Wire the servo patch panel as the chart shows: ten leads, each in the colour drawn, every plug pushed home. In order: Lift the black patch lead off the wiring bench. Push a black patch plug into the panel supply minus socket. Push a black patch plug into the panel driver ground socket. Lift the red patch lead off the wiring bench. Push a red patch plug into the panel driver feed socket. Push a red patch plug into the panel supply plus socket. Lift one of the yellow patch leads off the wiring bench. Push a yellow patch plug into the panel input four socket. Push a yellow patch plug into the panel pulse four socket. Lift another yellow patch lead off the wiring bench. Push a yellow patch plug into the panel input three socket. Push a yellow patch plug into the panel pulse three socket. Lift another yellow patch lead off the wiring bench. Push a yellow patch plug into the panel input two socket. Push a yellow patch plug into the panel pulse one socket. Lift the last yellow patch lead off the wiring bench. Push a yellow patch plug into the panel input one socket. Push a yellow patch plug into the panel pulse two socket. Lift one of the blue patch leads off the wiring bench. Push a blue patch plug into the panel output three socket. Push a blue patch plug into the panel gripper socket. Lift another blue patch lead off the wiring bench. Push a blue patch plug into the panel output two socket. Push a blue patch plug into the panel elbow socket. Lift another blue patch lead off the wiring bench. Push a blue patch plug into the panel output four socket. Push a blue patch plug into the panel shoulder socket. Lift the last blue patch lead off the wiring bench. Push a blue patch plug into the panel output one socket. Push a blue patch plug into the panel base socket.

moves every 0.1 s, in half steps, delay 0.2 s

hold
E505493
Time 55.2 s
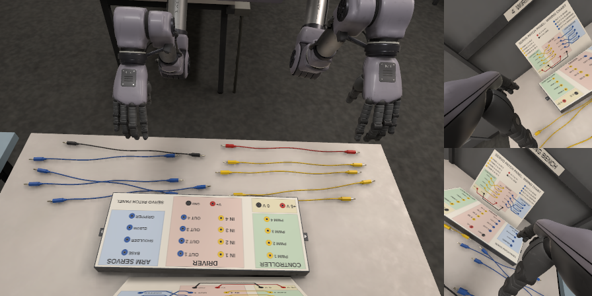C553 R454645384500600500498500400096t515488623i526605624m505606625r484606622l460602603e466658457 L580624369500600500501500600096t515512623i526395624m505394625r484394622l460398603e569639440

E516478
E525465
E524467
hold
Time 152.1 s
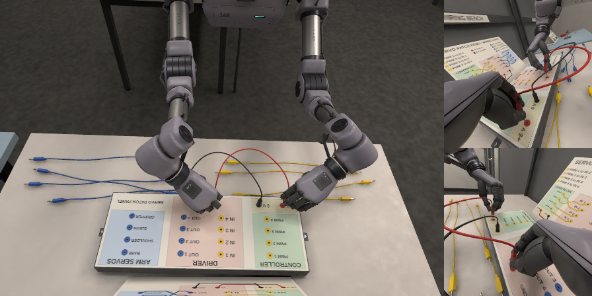C553 R500687351528591530570502428004t515534625i521555626m505552624r489548621l471550609e473648433 L551687351460592503569527567005t515465624i521444625m505446625r489450621l471449610e580668442

hold
hold
R500502502496500502500 L498502498506502500500
R500504502490500502500 L496506496510502500500
R500506502492500502500 L498508498
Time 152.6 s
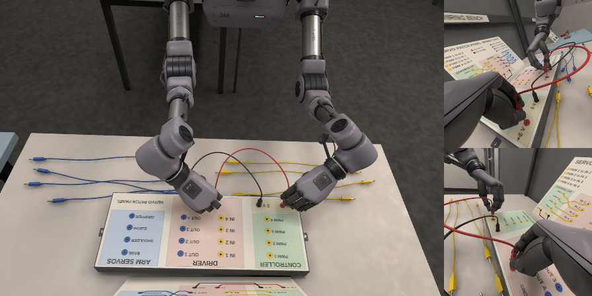C553 R500687351528591530569502428004t515534625i521555626m505552624r489548621l471550609e473648433 L551687351460592503569527567005t515465624i521444625m505446625r489450621l471449610e580668442

R500508502 L500508500
R500508500 L500508500502500500500
R500508500 L500508500
R500506500 L500506500
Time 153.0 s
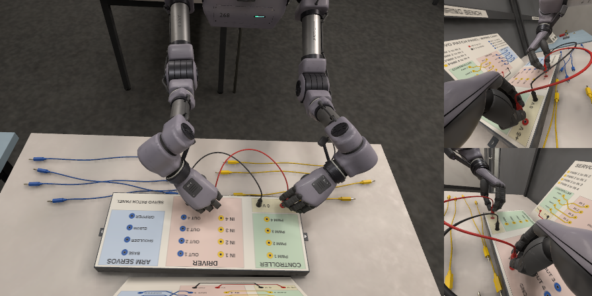C553 R499688352527593525569500428004t515534625i521555626m505552624r489548621l471550609e474652435 L551688351460591508569524568005t515465624i521444625m505446625r489450621l471449610e580666440

R500506500 L500506500
R500506500m500499500 L500506500
R500506500 L500506500
hold
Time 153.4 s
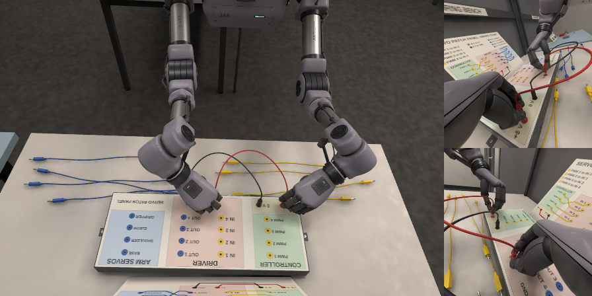C553 R499690352527593526569500428004t515534625i521555626m505552625r489548621l471550609e474653435 L551690351460591509569524568005t515465624i521444625m505446625r489450621l471449610e580666440

Rt504519494i499484493m500498499
Rt504521493i499483493 L500502502t503478491i499511495m500510495
Rt504524491i498481492m500497499
Rt504525490i498481491
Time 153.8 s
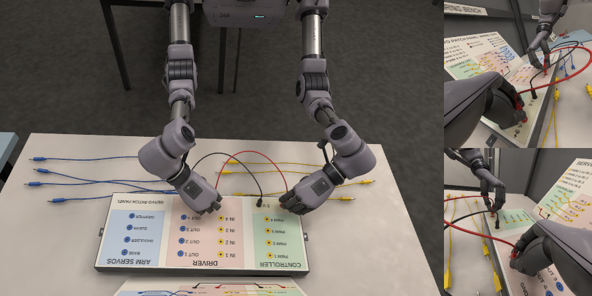C553 R499690351527593525569499428004t515534625i521555626m505552625r489548621l471550609e474653435 L551690351460591508569524568005t515465624i521444625m505446625r489450621l471449610e580666440

R498504502500500502500t505529487i498478489m500495497 Lt503482493i499509497m500509496
R498506502496500504500t505530487i498477489 L500504502t503481493
R498506502494500506500 Li499510496
R496506504494500508500 L500506504t502479492i499511495m500510495
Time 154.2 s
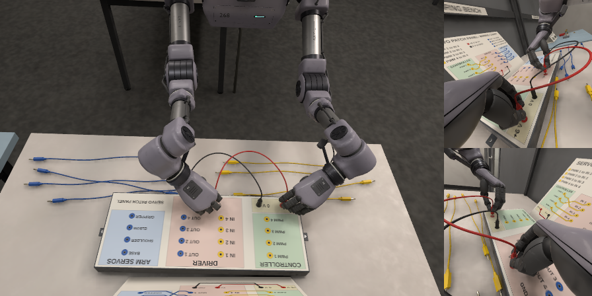C553 R499690351527593525569500428004t515535625i521555626m505552625r489548621l471550609e474653435 L551690351460591508569524568004t515464624i521445625m505446625r489450621l471449610e580666441

R496508504494500508500 L500508504t502476490i499513494m500511494
R496510504496500506500 L500510504t503473488i499514494m500512494
R496512504498500504500 L500512506t503472487i499514494
R496514506 L500516508
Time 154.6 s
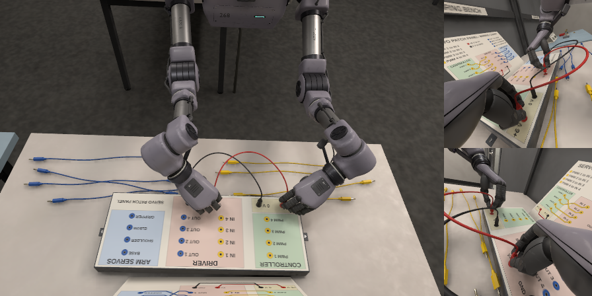C553 R499691351522595521570499428003t515536624i521556626m505552624r489548621l471550609e475656436 L551691351460591508569524568004t516464624i521445625m505446625r489450621l471449610e580666441

R496514508 L500518508
R496518510 L500516508
R496522510t506529487i498476488m500495498 L500520510
R496526510 L500524510
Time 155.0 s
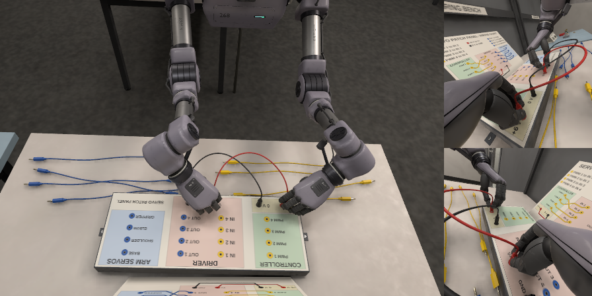C553 R499692351521596519569499428003t515536624i521555626m505552624r489548621l471550609e476657437 L551692351460591508569524568003t516464623i521445625m505445625r489450621l471449610e580667442

R496526512 L500524510
R496526512 L500524512502500498500
R496526514 L500524512t503475489i499515494
L500524512
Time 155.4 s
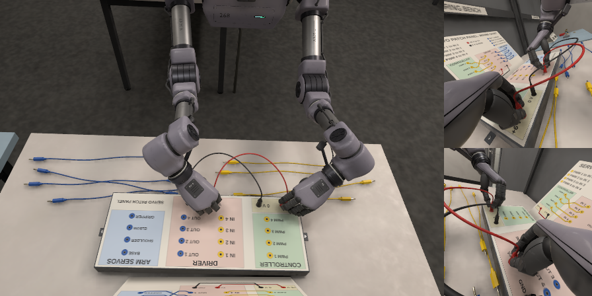C553 R499693351521596519569499428003t515536624i521556626m505551624r489548621l471550609e476658438 L551693351460591507569525568003t516463623i521444625m505445625r489450621l471449610e580668442

Lm500514493
hold
hold
R498514510 L500514510
R498512508t505522491i498481491m500497498 L500510508t501481493i499512495m500511495
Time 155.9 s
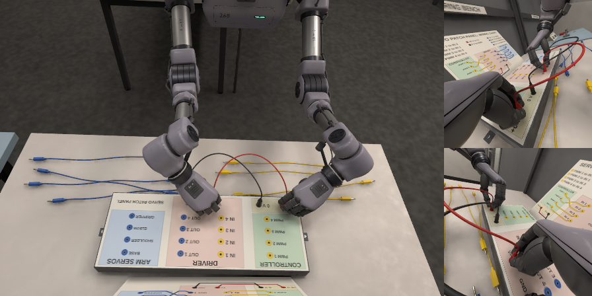C553 R498694351521596519569499428003t515536624i521556626m505552625r489548621l471550609e476659438 L551694351460591507569525568003t516463623i521444625m505445625r489450621l471449610e580669442

Rt502508498i499493498m500499500 Lt500493498i500504499m500504499
R498510508t500499500i500501500m500501500 Lt501500500i500499500m500499500
Rr500501500l500501500 Lt500500499r500499500l500499500
Rt500499500m500501500r500502500l500502500 Lt500501500r500498500l500498500
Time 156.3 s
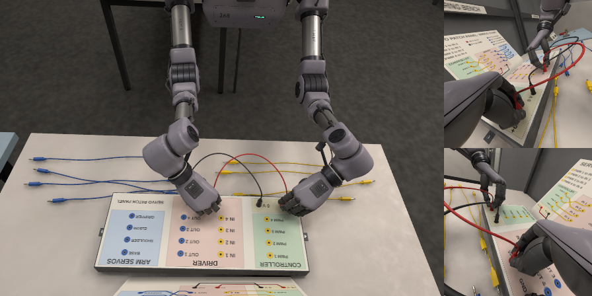C553 R498694351521596519569499428004t515535624i521557626m505552625r489548621l471550609e476658438 L551694351460592507569524568005t516464623i521443625m505444626r489450621l471449610e580668442

R500508506500500500500t500499500i500500499m500501500 Li500500499m500501500
R500506506t500497500i500501500m500502500r500504500l499504500 Lt500504500i500498499m500499499r500496500l499496500
Rt500494500i501506499m500509500r499507500l498507500 Lt500506500i501494500m500493499r499492500l498493500
Rt500494500i501507499m500510500r499509500l498510500 Lt499505501i501493501m500492499l499495500
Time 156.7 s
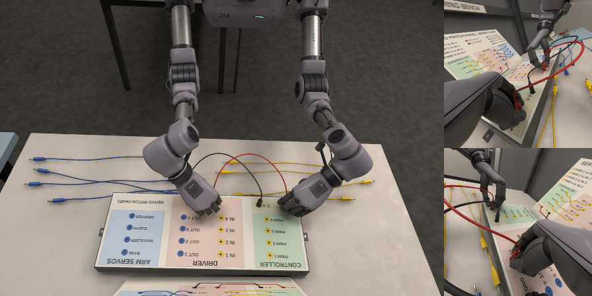C553 R498694352521596519569499428008t515534624i521559626m505554625r489550621l471551609e476658438 L551695352460592508569524568008t516465623i521441625m505441626r489448621l471447610e580668442

Rt500497500m500512500r499512500 Li500496500r499492500l499493500
Ri500502500m500505500l498508501 Li500499500m500499500r499493500l499494500
Ri500499500m500501500 Lt499501500l499494500
R500498500m500498500 L500498500t499501500m500502500
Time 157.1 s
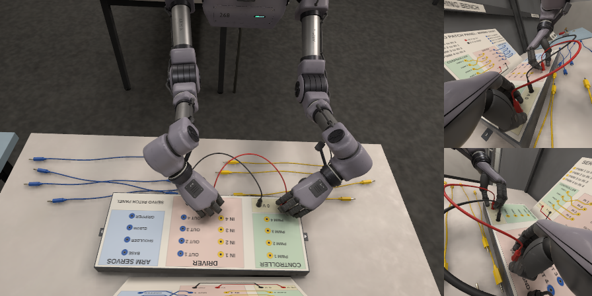C553 R498695352521596519569499428023t515529624i522566625m505566625r488561621l469561609e476659438 L551695352461592508569524568020t516470624i522435625m505434625r488439621l469439609e580668442

R498488500m500498500l500501500 L500488500t500501500
R498472498t500498500i500502500m500501500r500503500l499503500 L502472498t500503500i500498500m500498500r500497500l499497500
R494446494t500495500i500505500m500505500r499506500l499505500 L504446494t500506500i500495500m500495500r500494500l499494500
R492422492l499505500 L508422492
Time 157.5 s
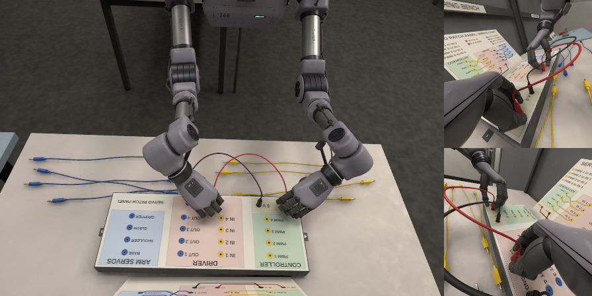C553 R498693352521596519569499428021t515529624i522565625m505565625r488565621l468566610e476658438 L551693352461592508569524568020t515471624i522435625m505435625r488435621l468435610e580668442

R490408494 L510406494
R488400498 L512398496
R486396500 L514396500
R486398502 L514400502
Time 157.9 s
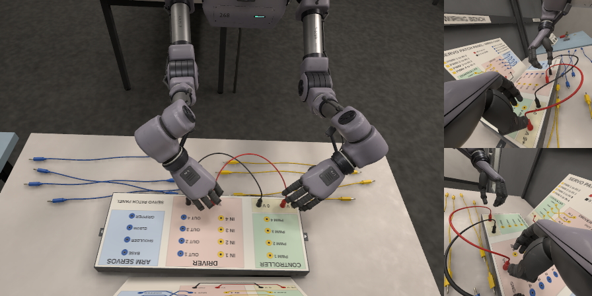C553 R496675351521596519569499428031t515524624i523570625m505570625r487570621l467571610e475653435 L553675351461592508569524568031t515476624i523430625m505431625r487429621l467429610e581663439

R486402504 L514404504
R488412504 L514414504
R490438504 L510440504
R494462504 L506462504
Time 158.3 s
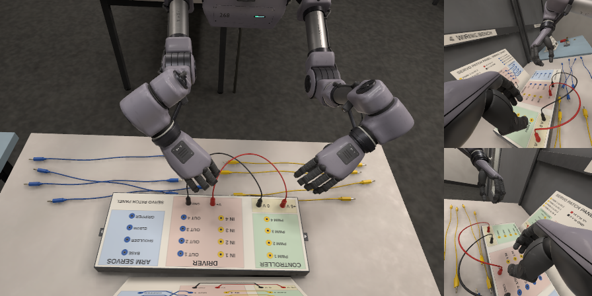C553 R493653352521596519569499428031t515524624i523570625m505570625r487571621l467571610e473643431 L556654351461592508569524568031t515477624i523430625m505430625r487429621l467429610e583654434

R498484504 L502482504
hold
hold
hold
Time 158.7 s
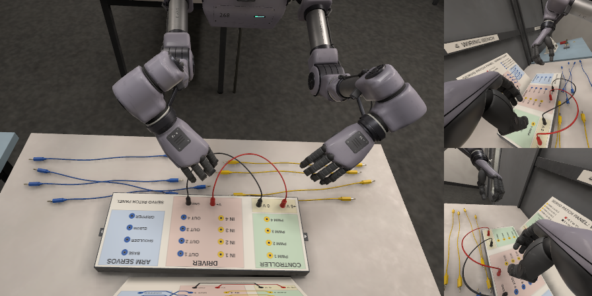C553 R492646352521596519569499428031t515524624i523570625m505570625r487571621l467571610e472638429 L557646352461592508569524568031t515477624i523430625m505430625r487429621l467429610e585650432

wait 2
Lt500504501i500495501m500503498r500501500
Lt500514502i502483502m500516487r501512495l501506499
Lt500526501i502472501m500523470r502528475l505524488
Lt500530498i502473498m500519460r502528459l506534469
Lt501522497i502482497m500509469r500516455l504524458
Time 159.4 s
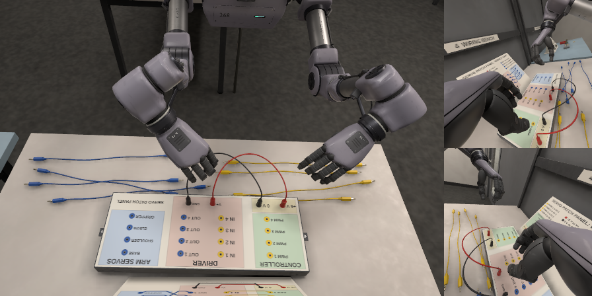C553 R492646352521596519569499428031t515524624i523570625m505570625r487571621l467571610e472638429 L557647352461592508569524568036t515481625i523424627m505436621r487433620l467430609e585650432

Li501492498m500503481r500503472l501509466
Lt500504499m500501491r500501489
Lr500500495l500501494
Ll500499497 B499500500
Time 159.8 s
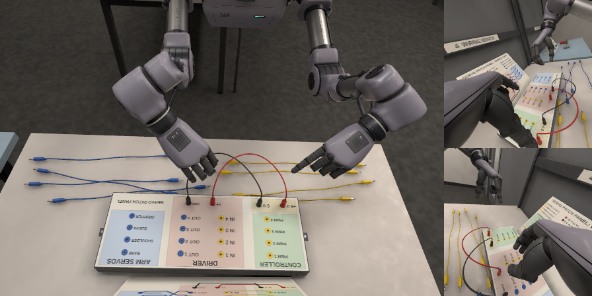C553 R492646352521596519569499428031t515524624i523570625m505570625r487571621l467571610e472638429 L557647352461592508569524568071t515512623i526395625m505456577r489460569l473463564e585650432

Lr500499498 B492501500
R500500500 B479502500
B465503500
B454504500
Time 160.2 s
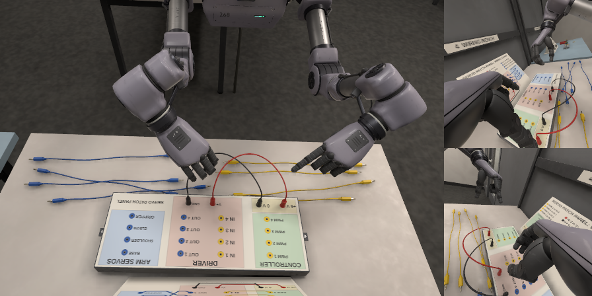C553 R492646353521596519569499428031t515524624i523570625m505570625r487571621l467571610e472638431 L557646353461592508569524568071t515512623i526395625m505456575r489460566l473462560e585650433

B446505500
B442505500
B443505500
B446505499
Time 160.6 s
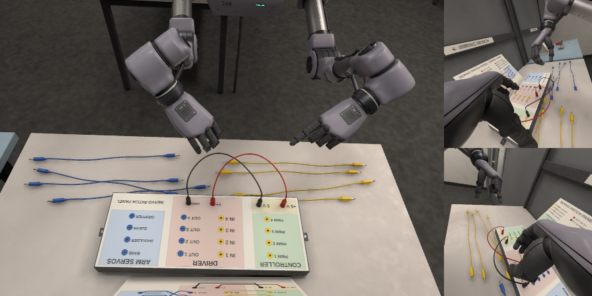C553 R495646376521596519570500428031t515524624i523570625m505570625r487571621l467571610e474638449 L560646375461592508569524568071t515512623i526395625m505456575r489460566l473462560e587650452

B455504499
B465503500
B481502500
hold
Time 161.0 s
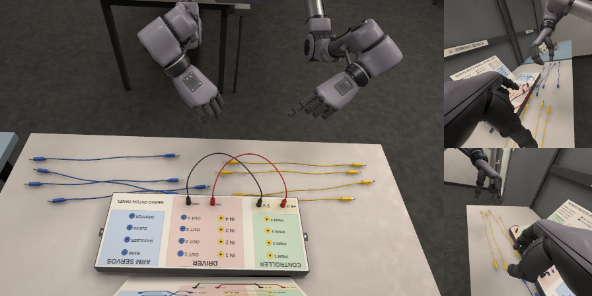C553 R497646399521596519569500428031t515524624i523570625m505570625r487571621l467571610e476638473 L562647398461592508569524568071t515512623i526395625m505456575r489460566l473462560e589650475

hold
hold
hold
hold
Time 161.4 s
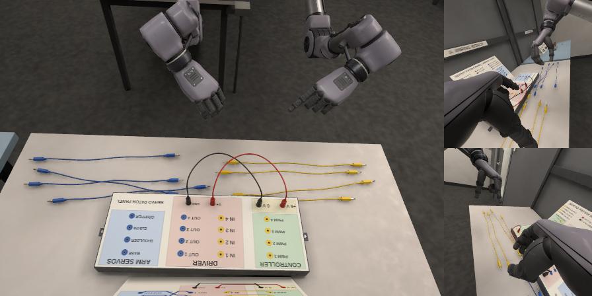C553 R497646401521596519569499428031t515524624i523570625m505570625r487571621l467571610e477638478 L562646400461592508569524568071t515512623i526395625m505456575r489460566l473462560e590650480

hold
hold
R500502500 L506504498500496498500t500498501i500502501
R502504500 L512510498502492496500t500495501i499506501
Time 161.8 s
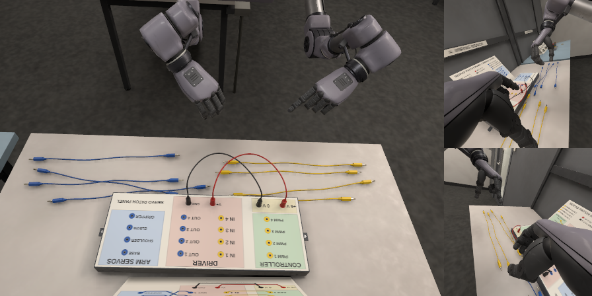C553 R497646401521596519569499428031t515524624i523570625m505570625r487571621l467571610e477638478 L562647401461592508569524568071t515512623i526395625m505456575r489460566l473462560e590650480

R502508498 L522518496504484492500t500491501i499509501
R502512498 L532522492506476488500t500489501i499510500
R502516498 L540526492506470488500t500489500i499509499
R504516496500498498500 L544528494504468488500t500492500i499510494
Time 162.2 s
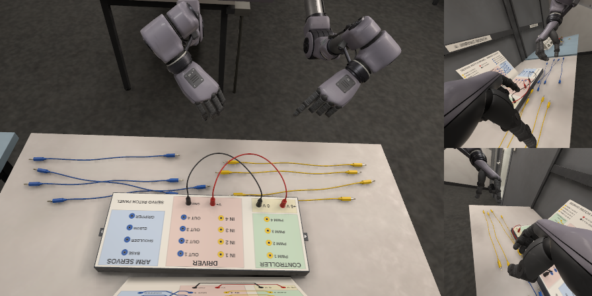C553 R497647401521596519569500428031t515524624i523570625m505570625r487571621l467571610e477638478 L566650400464593507564519575061t515506624i525403626m505456575r489460566l473462560e590651481

R504516496 L546532496504466486500i499510490
R502518496 L546530496504466486500t500499496i500510487
R504520498 L546528498504466488500t500495492i499509489
R504520498500498500500 L548530498502466488500t500492488i499509494
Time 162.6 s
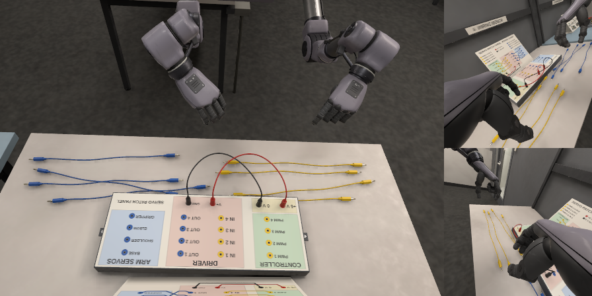C553 R498651400521596520570499429031t515524624i523570625m505570625r487571621l467571610e477639478 L576656398472596502545511589044t515496624i524418618m505456575r489460566l473462560e590656483

R504522496 L548528500502466488500t500490487i499509498
R504524496 L550530502502466488500t500490491i499505500
R504526498 L550530502498466490500t500490496i499505500
R504526498498498498500 L552532504498466490500t500490499i500505500
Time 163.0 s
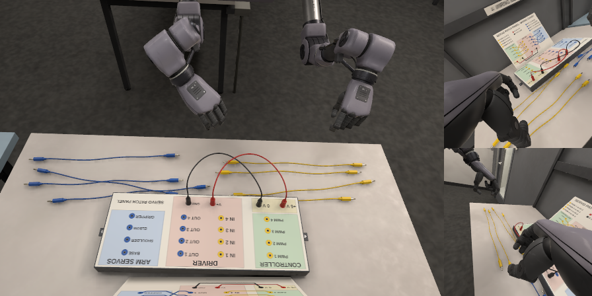C553 R499656399521596520571499429031t515524624i523570625m505570625r487571621l467571610e477641479 L587662397480598498520506598027t515485611i523430610m505456575r489460566l473462560e590662486

R506530496 L552536506496466488500t500495500
R506536496 L552538506494466488500i500502500
R508548498500498500500 L556550506492468488500t500499500
R510560498 L558560506490472488500t500498499
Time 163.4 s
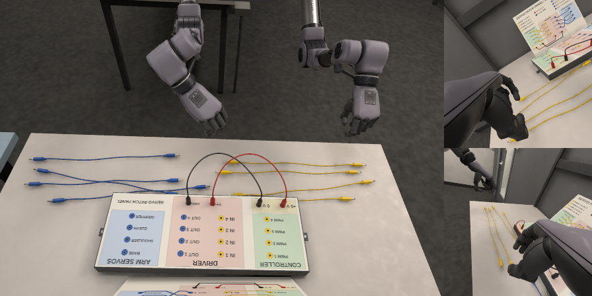C553 R500662398522596519571498430031t515524624i523570625m505570625r487571621l467571610e478643480 L599670398489599491495508600015t515476609i523435610m505456575r489460566l473462560e591668491

R510566498500498498500 L558576504490480488500t500501499i500501500
R510564500500498498500 L554582500492492492500t500498499i500503499m500500499r500500499l500500499
R508554500 L556584498t500499500i500499500m500500499r500500499
R506536502 L552570498t500499500i500500499
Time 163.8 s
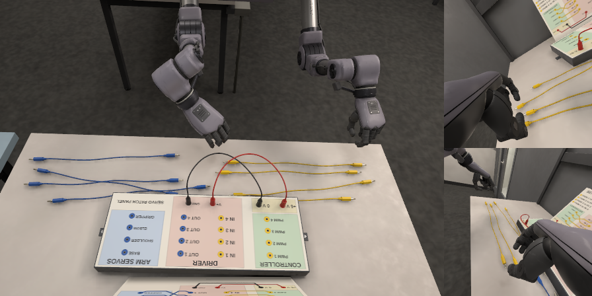C553 R502675398522595520573498431031t515524624i523570625m505570625r487571621l467571610e479647481 L612684398500599483478516596014t515475608i522435610m505456574r489460566l473462560e593677499

R504522500498498500500 L540552500t500499500i500498500m500500501r500500501
R502512500 L522530500r500500501
R500506500500500500500 L508514500i500499501
R500502500 L502504500
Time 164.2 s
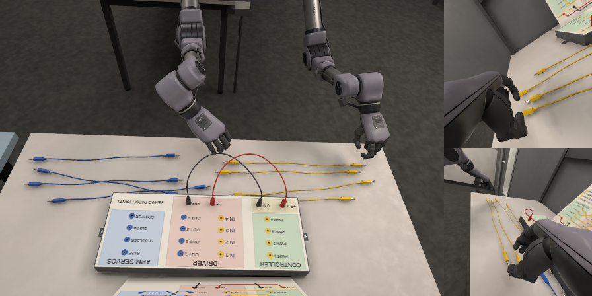C553 R503683398522595520573497432031t515524624i523570625m505570625r487571621l467571610e479650482 L622697398500598482478517596012t516473608i523435609m505456574r489460566l473462559e601681504

L500500500
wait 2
L500504496500498502500
L500508494
L498514490
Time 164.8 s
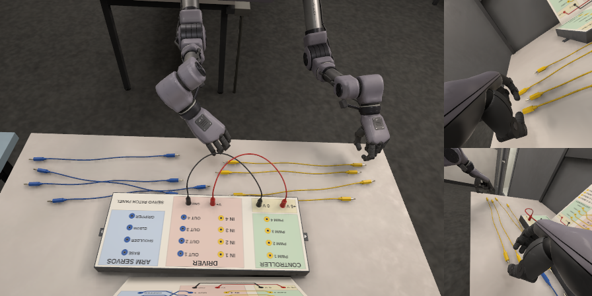C553 R503683398522595520573497432031t515524624i523570625m505570625r487571621l467571610e479650482 L623699398500598482478517596012t516473608i523434610m505456575r489460566l473462559e602681505

L498520486500498500500
L500526484
L500530486
L500532492
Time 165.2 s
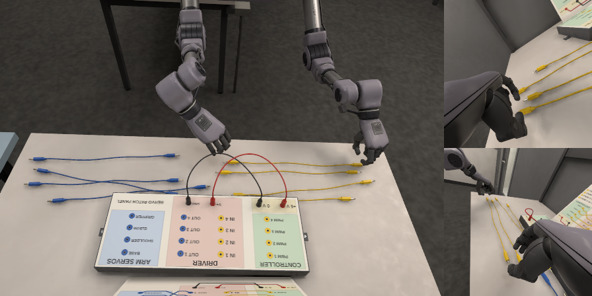C553 R503683398522595520573497432031t515524624i523570625m505570625r487571621l467571610e479650482 L622702395500598482477517596012t516473608i523434610m505456575r489460566l473462559e600680504

L500528498
L498522502
L498514502
hold
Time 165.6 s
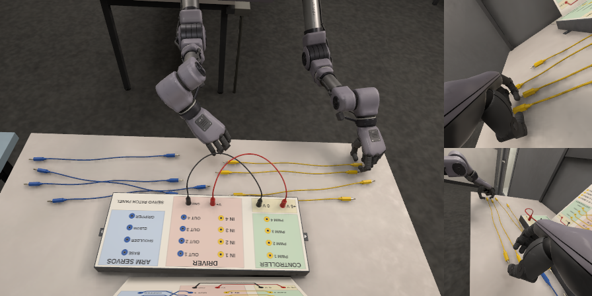C553 R503683398522595520573497432031t515524624i523570625m505570625r487571621l467571610e479650482 L623709394500598482477517596012t516473608i523434610m505456575r489460566l473462559e600680503

hold
Lt500499501i500502500
Lt500495501i500505500
hold
Li500505500
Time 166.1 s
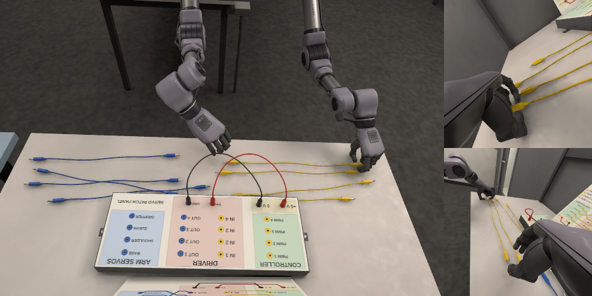C553 R503683398522595520573497432031t515524624i523570625m505570625r487571621l467571610e479650482 L622710394500598482477517596012t516473608i523435610m505456575r489460566l473462559e599680504

Lt500498500i500505500
Li500505500
Lt500498500i500505500
Lt500502500i500501500
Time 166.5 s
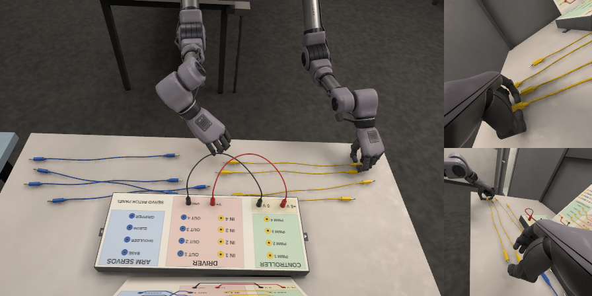C553 R503683398522595520573497432031t515524624i523570625m505570625r487571621l467571610e479650482 L622710394500598482477517596004t516468608i522441610m505456575r489460566l473462559e599680504

Lt500497498i500504497m500500498r500500499
Lm500500497r500500498l500500499
L500498500t500495498i499504498r500500497l500500498
L502488500t501495499m500500498
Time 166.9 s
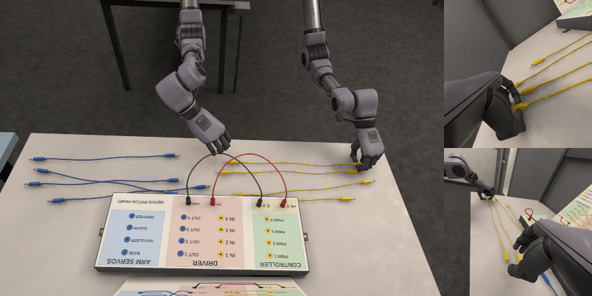C553 R503683398522595520573497432031t515524624i523570625m505570625r487571621l467571610e479650482 L622710394500598482477517596003t516468608i522444610m505456574r489460566l473462559e599680504

L502470500i500505498m500500498r500500498l500500498
L498442500t501494498i499506497m500500498
L490420498498502500500t501494498i499507497m500500498r500499498
L474408494496508504500t501493497i499508496l500499499
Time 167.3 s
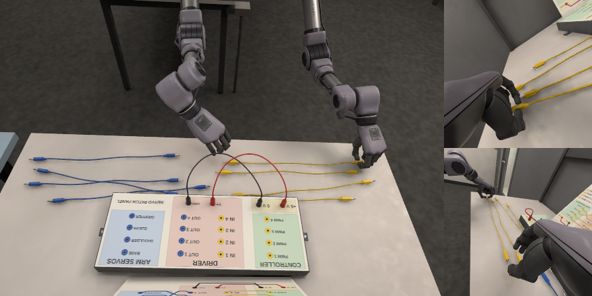C553 R503683398522595520573497432031t515524624i523570625m505570625r487571621l467571610e479650482 L622705394500598482477517596001t515466608i522445610m505456571r489460563l473462557e600680503

R500502500 L460404494496514508500t501492497m500500499
L448406498494518510500t501490496i499509495m500500499r500500499
R502502500 L442408500494522510500
L438412504492526508500t502489495i499511493m500500499r500500499l500500499
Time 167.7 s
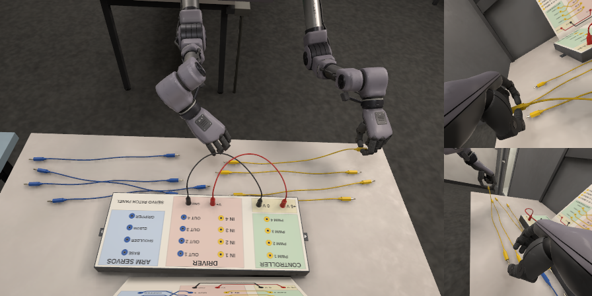C553 R503683398522595520573497432031t515524624i523570625m505570625r487571621l467571610e479650482 L616685393495598479483520596000t515466608i522445610m505456569r488459561l473461556e599677500

L438414506492526508500
R500502500 L434414510490528508500
L432416512490530506500t503488494i499513492m500500498r500499499l500500499
R502502500 L432416514488532504500
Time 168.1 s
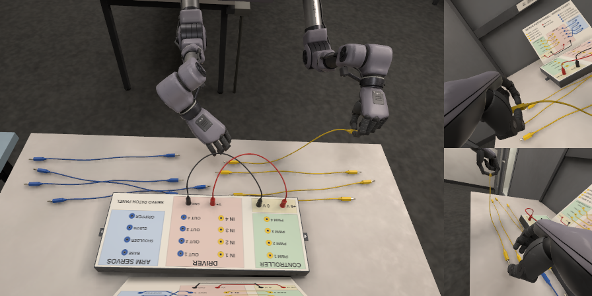C553 R504684398522595520573497432031t515524624i523570625m505570625r487571621l467571610e479650482 L602666394485596475500525597000t515466608i522445610m505456568r488459560l473461555e597673496

L434416516486532502500t503486494i499514491r500500499l500500499
R502502498 L438418520486532500500
L438416520484530500500t503485493i499515490m500500499r500500499l500499499
R502504500 L440412518482528500500
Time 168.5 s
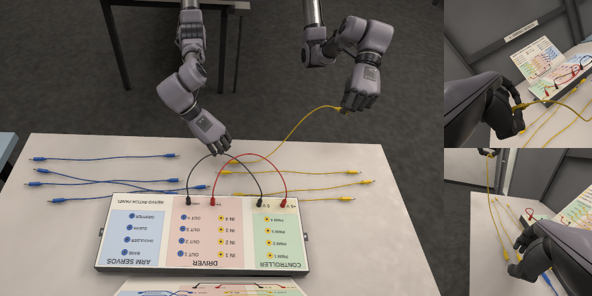C553 R504684398522595520573497432031t515524624i523570625m505570625r487571621l467571610e480650483 L587647398477593470521535591000t515466608i522445611m505456566r488458559l473461554e594668491

R504506500 L440410516482528498500t503484491i499516488m500499499r500499499l500499499
R506512498 L444412508482522498500
R508516496 L446416498482516500500t504483490i499517487m500499499r500500499l500500499
R510518496 L444436488488514500500
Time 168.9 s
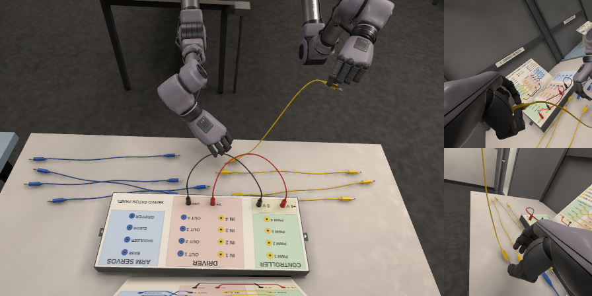C553 R504685398522595520573497432031t515524624i523570625m505570625r487571621l467571610e480650482 L573628402471588463540546579000t515465608i522445611m505456565r488458558l472460553e589662486

R512518496 L442452482492512502500t504481490i499518486m500500499r500500499l500500499
R510516496 L446464482496508502500
R506514498 L454476484498506502500
R506514498 L456480484
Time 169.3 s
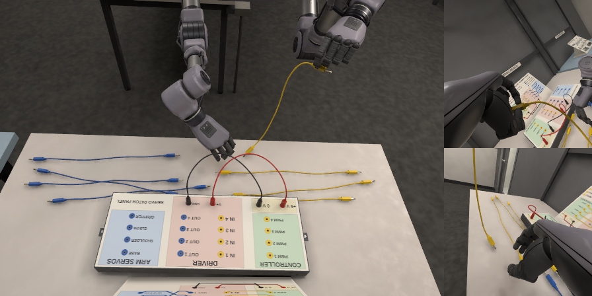C553 R507689397523595520573497432031t515524624i523570625m505570625r487571621l467571610e481649482 L562615400467585459547552571000t515465608i522445611m505455564r488458557l472460552e581652481

R508514498 L460484484500504502500
R508512498 L460486486500504500500
R506512498 L460486486500504500500i499519485m500500499r500499499
R504510500 L462488488
